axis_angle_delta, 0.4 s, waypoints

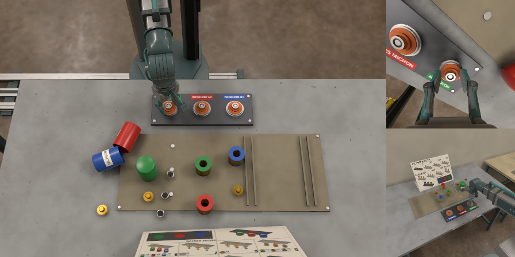R 560 63 38, 0 0 -100, 64 -77 0, 43. Base. Camera 1167 167 1167, -42 -2 -91, 0 100 -2

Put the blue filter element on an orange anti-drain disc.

position: 0.0 0.0 1.2; gripper: 6.2
